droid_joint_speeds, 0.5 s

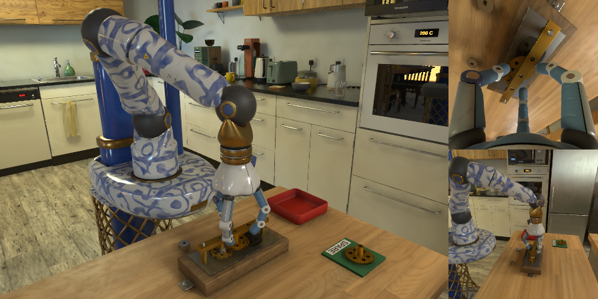R joints 54 42 63 105 -42 62 28, 502 -68 927, -1 0 -100, 100 -5 -1, 53, tips 0 -34 146, 30 17 147, -30 17 147. Torso joints 510. Base. Camera 932 -462 1288, -72 62 -31, 65 76 -2

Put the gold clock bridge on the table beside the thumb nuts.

[-0.01, 0.02, -0.02, 0.01, -0.02, -0.03, 0.01, 0.87, 0.000, 0.021, 0.001, -0.020, -0.011, -0.001, 0.019, -0.010, 0.001, 0.000, 0.000, 0.000, 0.000]
